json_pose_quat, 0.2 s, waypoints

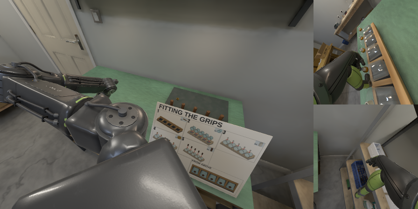R 505 -190 505, 0 0 -100, 100 0 0, 96, tips 15 -12 123, 21 106 124, 4 106 125, -13 107 122, -28 104 102. L -75 636 81, -10 -11 -99, 82 -58 -2, 17, tips 17 -24 106, 17 -69 108, 7 -43 73, -10 -41 63, -22 -40 56. Base. Head 66 46. Camera 53 75 616, 28 63 -72, 91 -41 0
{"right": {"position": [0.505, -0.190, 0.505], "rotation": [0.000, -0.707, -0.707, 0.001], "gripper": 0.096, "thumb": [0.015, -0.012, 0.123], "index": [0.021, 0.106, 0.124], "middle": [0.004, 0.106, 0.125], "ring": [-0.013, 0.107, 0.122], "little": [-0.028, 0.104, 0.102]}, "left": {"position": [-0.075, 0.636, 0.081], "rotation": [0.024, 0.885, 0.459, -0.070], "gripper": 0.017, "thumb": [0.017, -0.024, 0.106], "index": [0.017, -0.069, 0.108], "middle": [0.007, -0.043, 0.073], "ring": [-0.010, -0.041, 0.063], "little": [-0.022, -0.040, 0.056]}, "base": [0.000, 0.000, 0.000], "head": [1.152, 0.804]}

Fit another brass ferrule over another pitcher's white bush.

{"right": {"position": [0.505, -0.189, 0.505]}, "left": {"position": [-0.075, 0.637, 0.081], "ring": [-0.010, -0.041, 0.065], "little": [-0.022, -0.040, 0.058]}, "head": [1.150, 0.803]}
